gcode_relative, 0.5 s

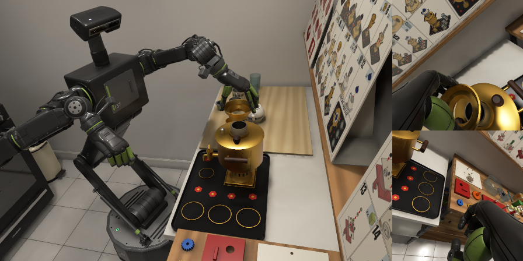R 392 -301 256, 0 0 -100, 100 0 0, 8, tips 17 31 106, 18 64 108, 7 43 74, -10 41 66, -22 39 60. L 628 42 327, -1 1 -100, -94 -34 0, 92, tips 14 9 124, 21 -100 126, 4 -97 126, -13 -94 122, -27 -94 107. Base. Camera 1024 -708 827, -51 65 -56, 83 55 -12

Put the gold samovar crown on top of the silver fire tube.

T1 G91 G1 X-0.1 Y0.3 Z0.1 A0.0 B0.0 C0.0 S7.7
T2 G91 G1 X-0.5 Y-5.8 Z-18.4 A0.1 B0.1 C-0.5 S77.0
